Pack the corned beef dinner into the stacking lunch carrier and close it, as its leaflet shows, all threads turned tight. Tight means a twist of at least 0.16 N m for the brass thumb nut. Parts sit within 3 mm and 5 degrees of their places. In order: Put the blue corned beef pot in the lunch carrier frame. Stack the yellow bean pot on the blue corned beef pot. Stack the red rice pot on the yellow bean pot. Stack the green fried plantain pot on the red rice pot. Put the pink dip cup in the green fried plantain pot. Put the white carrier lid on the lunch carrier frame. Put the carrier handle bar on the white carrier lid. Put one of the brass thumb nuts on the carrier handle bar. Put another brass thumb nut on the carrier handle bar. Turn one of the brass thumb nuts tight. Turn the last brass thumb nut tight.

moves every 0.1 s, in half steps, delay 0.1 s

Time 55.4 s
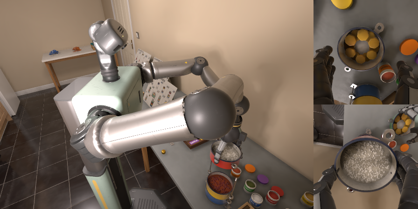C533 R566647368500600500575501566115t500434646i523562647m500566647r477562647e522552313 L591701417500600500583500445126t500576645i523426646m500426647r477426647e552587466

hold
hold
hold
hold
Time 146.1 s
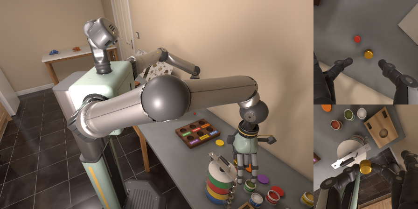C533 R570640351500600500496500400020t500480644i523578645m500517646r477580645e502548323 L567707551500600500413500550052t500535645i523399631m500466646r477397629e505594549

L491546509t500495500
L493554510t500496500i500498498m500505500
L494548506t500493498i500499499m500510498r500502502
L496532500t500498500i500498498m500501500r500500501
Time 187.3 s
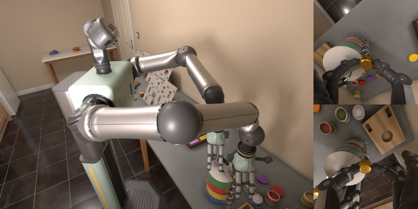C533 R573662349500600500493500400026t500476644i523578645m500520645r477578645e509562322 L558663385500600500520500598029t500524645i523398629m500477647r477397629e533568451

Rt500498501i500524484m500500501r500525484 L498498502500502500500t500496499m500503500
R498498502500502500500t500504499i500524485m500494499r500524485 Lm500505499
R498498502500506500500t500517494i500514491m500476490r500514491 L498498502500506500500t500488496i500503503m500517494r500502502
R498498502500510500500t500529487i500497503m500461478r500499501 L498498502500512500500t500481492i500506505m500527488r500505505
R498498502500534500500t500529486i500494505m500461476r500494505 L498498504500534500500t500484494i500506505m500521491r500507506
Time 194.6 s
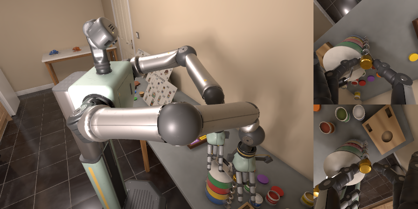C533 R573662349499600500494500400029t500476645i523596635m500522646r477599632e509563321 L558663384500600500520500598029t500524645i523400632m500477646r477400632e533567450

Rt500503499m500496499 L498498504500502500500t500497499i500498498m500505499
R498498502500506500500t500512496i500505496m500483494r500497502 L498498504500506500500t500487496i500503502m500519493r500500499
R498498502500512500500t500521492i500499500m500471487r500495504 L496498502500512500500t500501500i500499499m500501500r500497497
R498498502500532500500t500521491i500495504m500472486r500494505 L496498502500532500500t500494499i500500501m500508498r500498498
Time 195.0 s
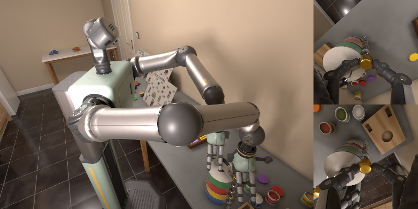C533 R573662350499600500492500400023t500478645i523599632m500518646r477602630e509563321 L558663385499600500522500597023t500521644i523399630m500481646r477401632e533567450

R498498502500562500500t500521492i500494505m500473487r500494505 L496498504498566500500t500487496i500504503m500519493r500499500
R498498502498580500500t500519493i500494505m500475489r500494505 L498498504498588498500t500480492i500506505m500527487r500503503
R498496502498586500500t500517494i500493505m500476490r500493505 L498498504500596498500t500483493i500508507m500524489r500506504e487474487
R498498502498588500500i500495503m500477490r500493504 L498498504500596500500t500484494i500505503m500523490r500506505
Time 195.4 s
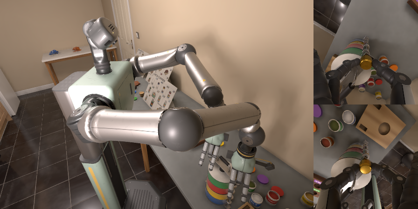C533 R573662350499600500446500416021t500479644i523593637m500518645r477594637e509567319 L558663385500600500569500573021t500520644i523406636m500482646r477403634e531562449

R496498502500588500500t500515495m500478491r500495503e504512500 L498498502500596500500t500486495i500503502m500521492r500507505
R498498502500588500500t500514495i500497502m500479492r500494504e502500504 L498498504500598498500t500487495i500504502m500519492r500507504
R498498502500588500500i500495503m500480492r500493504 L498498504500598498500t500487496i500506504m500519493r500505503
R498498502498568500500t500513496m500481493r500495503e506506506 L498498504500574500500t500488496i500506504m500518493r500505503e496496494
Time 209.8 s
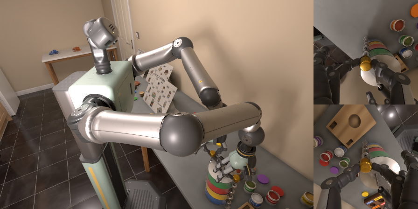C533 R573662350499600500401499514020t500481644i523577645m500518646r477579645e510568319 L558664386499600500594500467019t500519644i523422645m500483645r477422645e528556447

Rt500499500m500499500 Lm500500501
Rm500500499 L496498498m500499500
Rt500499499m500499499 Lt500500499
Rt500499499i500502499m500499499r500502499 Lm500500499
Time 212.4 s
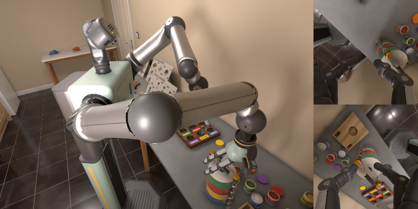C533 R563639340500600501401500514033t500474645i523603629m500524647r477602629e496551312 L538639399500600499594500466033t500526645i523398630m500476646r477398629e522537468

hold
hold
hold
hold
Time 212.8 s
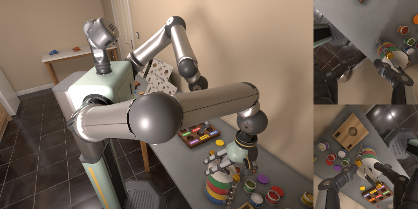C533 R563640340499600500401499514033t500474645i523603629m500524647r477602629e497551312 L538639399500600500594500466033t500526645i523398630m500476646r477398629e522537468

hold
hold
hold
hold
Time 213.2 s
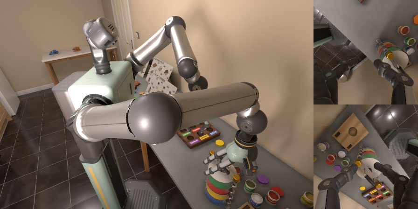C533 R563640340499600500401499514033t500474645i523603629m500524647r477602629e497551312 L538639399500600500594500466033t500526645i523398630m500476646r477398629e522537468

hold
hold
hold
hold
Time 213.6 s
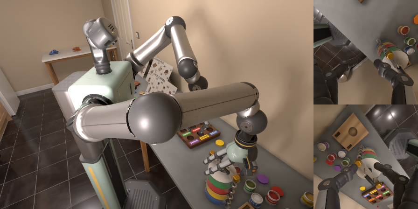C533 R563640340499600500401499514033t500474645i523603629m500524647r477602629e497551312 L538639399500600500594500466033t500526645i523398630m500476646r477398629e522537468

hold
hold
hold
hold
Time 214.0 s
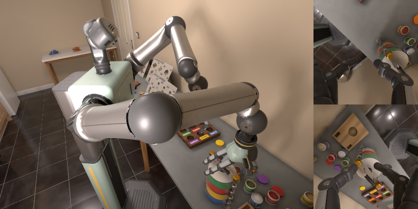C533 R563640340499600500401499514033t500474645i523603629m500524647r477602629e497551312 L538639399500600500594500466033t500526645i523398630m500476646r477398629e522537468

done
